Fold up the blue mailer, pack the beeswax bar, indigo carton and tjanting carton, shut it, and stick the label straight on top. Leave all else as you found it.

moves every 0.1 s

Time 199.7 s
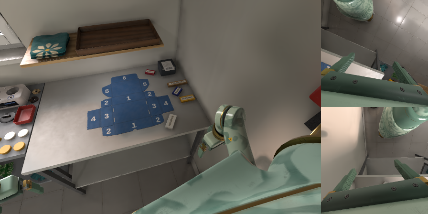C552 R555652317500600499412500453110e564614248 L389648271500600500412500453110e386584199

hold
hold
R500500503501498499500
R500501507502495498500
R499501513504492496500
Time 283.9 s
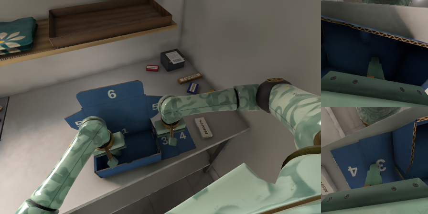C551 R512655331501600500404501471000e578578324 L460654314512599510405515471000e427603241

R464508512499491501500 L468508496499492501500
R463508513499491501500 L467508496500491501500
R500501502500500500510 L500501501500501500500
R503501502500500499505
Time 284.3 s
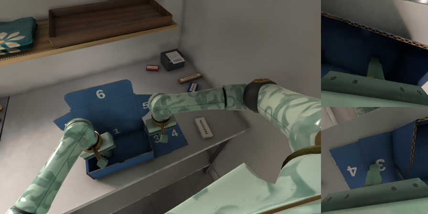C551 R503655333500600500406500465000e572579325 L452654313512599511408515463000e424603238

hold
hold
hold
R500493500 L499504500
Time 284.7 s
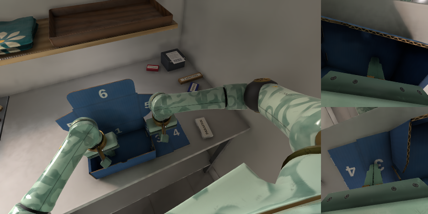C551 R504655334500600500406500466000e572579325 L454654313512599511407515465000e425603238

R501487499 L498507500
R500489500 L494507498
R502495501 L489507495
R515496505 L483507492
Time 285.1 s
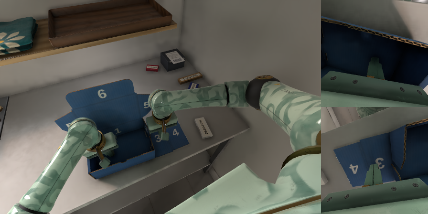C551 R504651334500600500406500465000e573577326 L453654313513599511407516466000e424603238

R529493508 L480507491
R537494510500499501500 L480507490
R537499512 L482507491
R535507513499500501500
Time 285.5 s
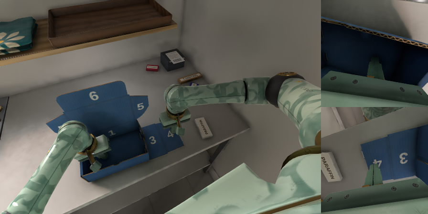C551 R518649338499600500406499465000e586573324 L446654310513599511407516466000e420603234

R530514511 L494507497
R518515507 L497509498
R506513503 L497510498
R500511501
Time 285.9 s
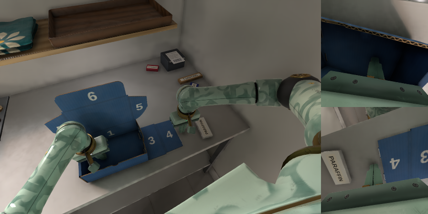C551 R526654341499600499406498465000e591572322 L446655310513599511407516466000e420603234

R499509500 L497510498
R499506500
R500506500500500500500
hold
hold
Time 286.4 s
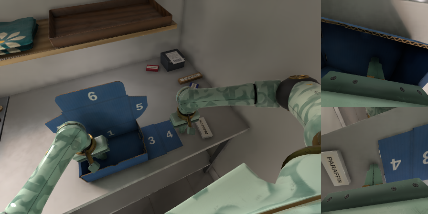C551 R526656341499600500406499465000e591573322 L446655310513599511407516466000e420603235

R495502499 L499510499
R491500499499499500500 L500510499
R491501499
R495503500
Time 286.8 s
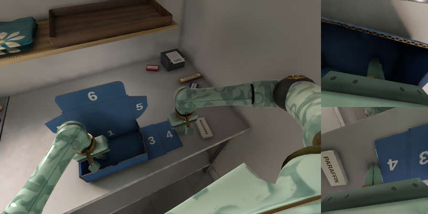C551 R524656341499600499407499464000e589574322 L446655310512599511407515466000e420603235

R496503499 L500510499
R493503498
R492503498
R491502497
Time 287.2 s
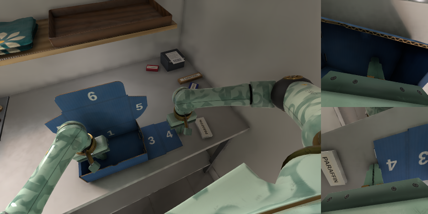C551 R523656341500600500407500464002e588574322 L446655310512599511407515466000e420603235

R492497498
R493491498500500502500
R493482498501500505500
R491478497502500509500
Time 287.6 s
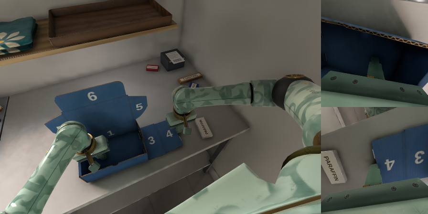C551 R522652340498600501407499464000e589573322 L446655310512599511407515466000e420603235

R488478496499500514500
R484480494495500518500
R478483492493500519500
R473488490493500518500
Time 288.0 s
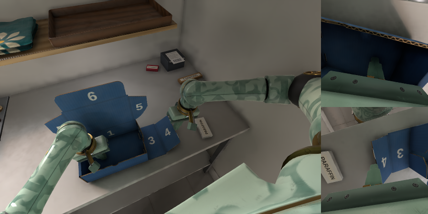C551 R519645339480598498408481465000e596569320 L446655310512599511407515466000e420603235

R468497488493500517500
R470504489494500515500
R482512493
R493517498500500500500
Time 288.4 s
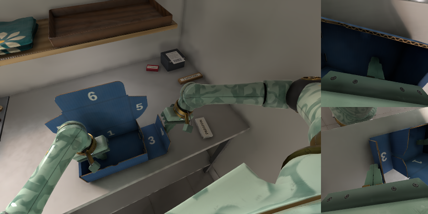C551 R508644334460591490415459468000e595573319 L446655310512599511407515466000e420603235

R500520500503500492500
R502519501505500486500
R501516501504499482500
R500513502502499481500
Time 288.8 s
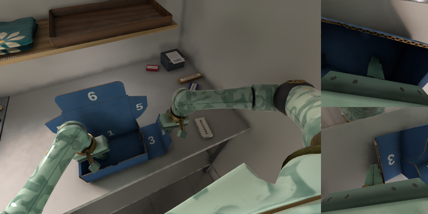C551 R508652334475597494410475465000e588576321 L446655310512599511407515466000e420603235

R500512501502499482500
R499510500504499484500
R496507500504500489500
R494503499503500493500
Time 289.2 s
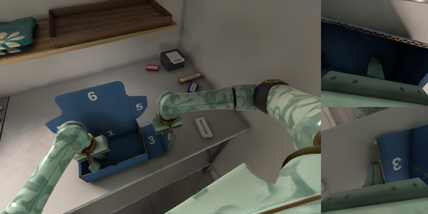C551 R507656334496600498407495464000e577579324 L446655310512599511407515466000e420603235

R494498499501500498500
R494492499500500502500
R494485499500500508500
R493480498501500513500
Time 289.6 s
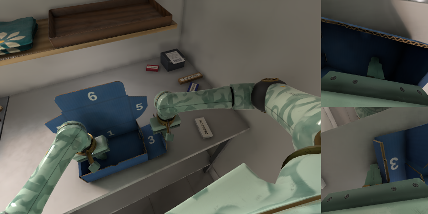C551 R506653334494600499407494465000e578578324 L446655310512599511407515466000e420603235

R489476496499500516500
R485475494496500516500
R480476492494500516500 L500510499500499500500
R477478492494500516507
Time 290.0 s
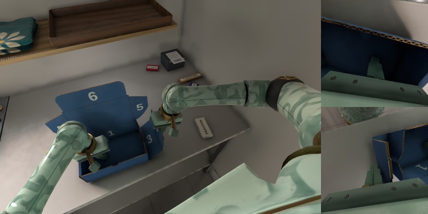C551 R500643331472596494410472466000e585575323 L446655310512599510407515466000e420603235

R479481493494500517500
R483484494494500518519
R484489495493500518500
R484494495494500516521
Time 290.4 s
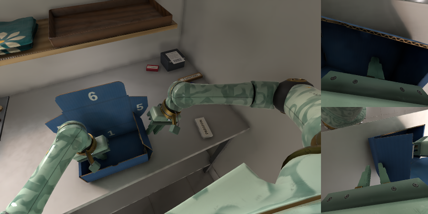C551 R492636328449585486420448470023e589576321 L446655310512599510407515465000e420603235

R482500494496500510500
R482502494498500505500
R488503496
R495501499
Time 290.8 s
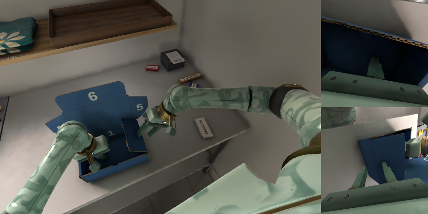C551 R486636326441579483426439472043e587579320 L446655310512599510407515465000e420603235

hold
hold
R497503499501500497509
R495504497502501494500e491498506
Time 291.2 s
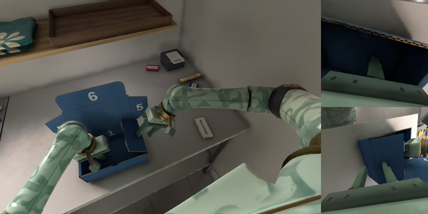C551 R486636326441579483426439472044e587579320 L446655310512599510407515465000e420603235

R493505496503501493500
R492507497504500491500
R491509498507502489500
R491510499511504487494
